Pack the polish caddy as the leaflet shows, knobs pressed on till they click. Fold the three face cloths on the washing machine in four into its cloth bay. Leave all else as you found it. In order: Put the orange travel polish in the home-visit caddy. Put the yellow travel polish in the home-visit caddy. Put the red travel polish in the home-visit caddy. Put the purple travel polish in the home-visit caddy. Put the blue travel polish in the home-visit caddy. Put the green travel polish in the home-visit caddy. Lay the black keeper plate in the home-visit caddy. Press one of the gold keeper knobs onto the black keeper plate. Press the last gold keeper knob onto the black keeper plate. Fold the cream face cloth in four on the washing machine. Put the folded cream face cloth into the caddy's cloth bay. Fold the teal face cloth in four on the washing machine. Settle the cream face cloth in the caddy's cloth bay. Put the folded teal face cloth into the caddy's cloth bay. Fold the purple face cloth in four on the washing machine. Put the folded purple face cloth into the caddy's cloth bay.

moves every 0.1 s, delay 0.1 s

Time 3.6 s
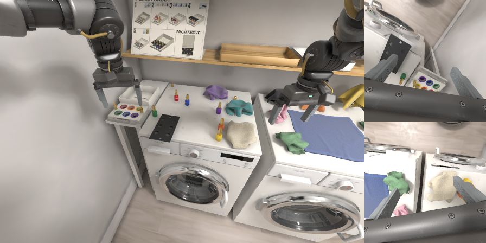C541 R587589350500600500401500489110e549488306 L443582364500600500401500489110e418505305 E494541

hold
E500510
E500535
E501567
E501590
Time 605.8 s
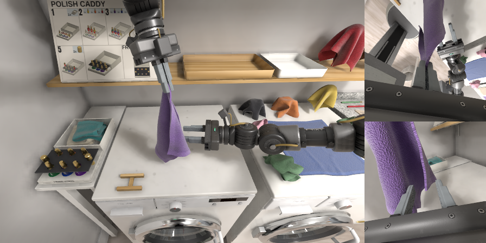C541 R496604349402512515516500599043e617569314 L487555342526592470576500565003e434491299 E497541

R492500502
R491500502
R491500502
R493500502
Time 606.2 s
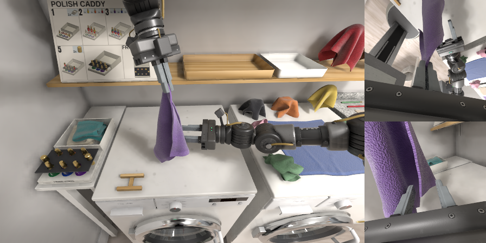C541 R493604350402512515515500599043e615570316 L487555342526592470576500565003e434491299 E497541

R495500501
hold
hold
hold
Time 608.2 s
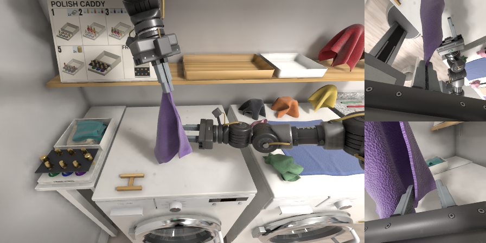C541 R491604351402512515516500599043e613570317 L487555342526592470576500565003e434491299 E497541

hold
hold
hold
hold
hold
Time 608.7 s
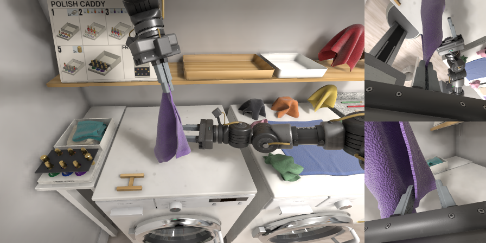C541 R491604351402512515516500599043e613570317 L487555342526592470576500565003e434491299 E497541

hold
hold
hold
hold
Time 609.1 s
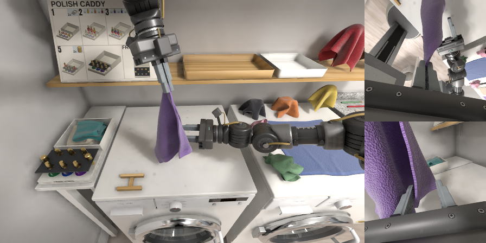C541 R491604351402512515516500599043e613570317 L487555342526592470576500565003e434491299 E497541

hold
hold
hold
R500500500500500500490
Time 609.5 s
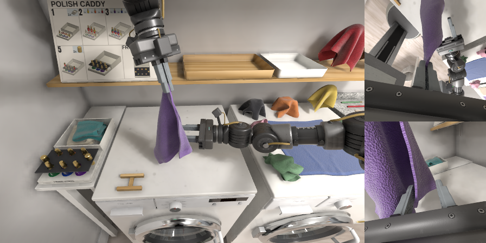C541 R491604351402512515516500599043e613570317 L487555342526592470576500565003e434491299 E497541

hold
hold
hold
R499500500500500500489
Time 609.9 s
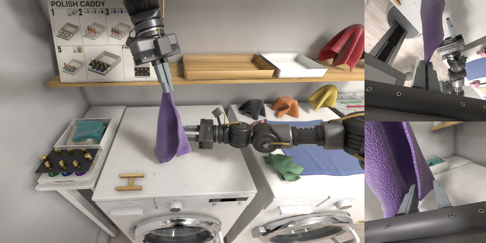C541 R491604351402512515516500599033e613570317 L487555342526592470576500565003e434491299 E497541

hold
hold
hold
R500499499500500500489
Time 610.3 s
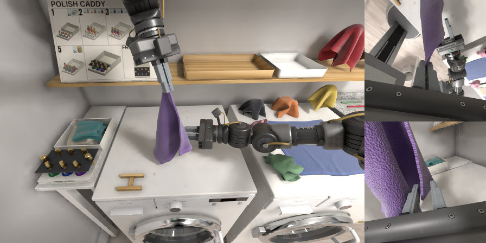C541 R491604351402512515516500599022e613570317 L487555342526592470576500565003e434491299 E497541

hold
hold
hold
hold
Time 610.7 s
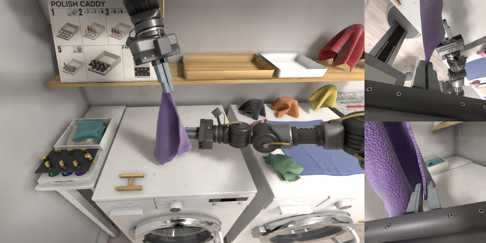C541 R491604351402512515516500599011e613570317 L487555342526592470576500565003e434491299 E497541

hold
R500500500500500500494
R500500500500500500494
R500500500500500500494
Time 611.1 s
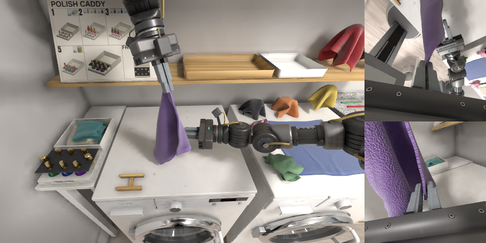C541 R491604351402512515516500599011e613570317 L487555342526592470576500565003e434491299 E497541

hold
hold
hold
hold
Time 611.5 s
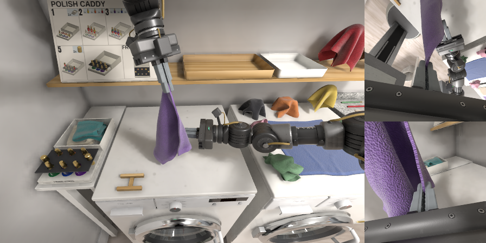C541 R491604351402512515516500599004e613570317 L487555342526592470576500565003e434491299 E497541

hold
hold
hold
hold
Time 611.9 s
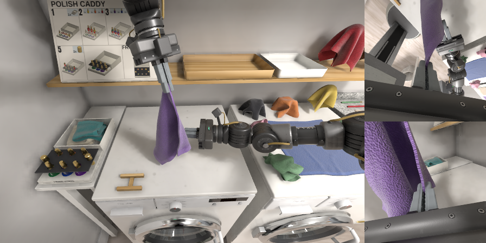C541 R491604351402512515516500599004e613570317 L487555342526592470576500565003e434491299 E497541

hold
hold
hold
hold
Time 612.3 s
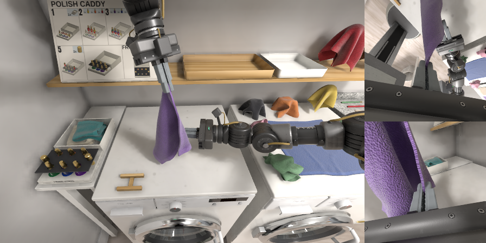C541 R491604351402512515516500599004e613570317 L487555342526592470576500565003e434491299 E497541

hold
hold
hold
hold
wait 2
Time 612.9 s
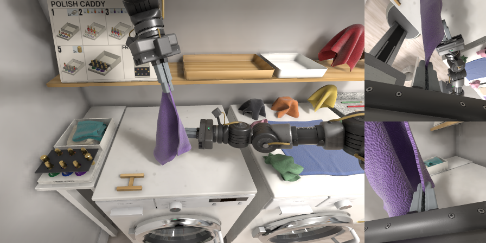C541 R491604351402512515516500599004e613570317 L487555342526592470576500565003e434491299 E497541

hold
hold
hold
hold
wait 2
